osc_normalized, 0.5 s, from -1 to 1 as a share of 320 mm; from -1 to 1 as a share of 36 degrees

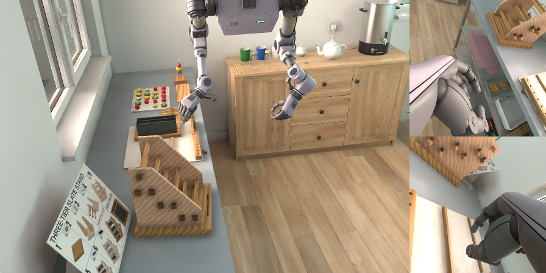R 71 -329 151, 8 -44 -89, 82 -48 31, 11, tips 15 28 125, 22 64 126, 5 43 74, -11 40 66, -27 38 60. L 167 102 195, -36 -75 -56, -91 13 40, 11, tips 15 -28 108, 22 -65 109, 5 -44 74, -11 -40 66, -27 -38 59. Base. Camera 1877 -265 1083, -87 2 -50, 5 100 -6

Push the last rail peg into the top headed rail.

[0.000, 0.000, 0.000, 0.000, 0.000, 0.000, 0.78, 0.000, 0.000, 0.000, 0.000, 0.000, 0.000, 0.000, 0.000, 0.000, 0.000, 0.000, 0.000, 0.000, 0.000, 0.000, 0.000, 0.000, 0.000, 0.000, 0.000, 0.000, 0.78, 0.000, 0.000, 0.000, 0.000, 0.000, 0.000, 0.000, 0.000, 0.000, 0.000, 0.000, 0.000, 0.000, 0.000, 0.000, -0.208, 0.229, 0.056]
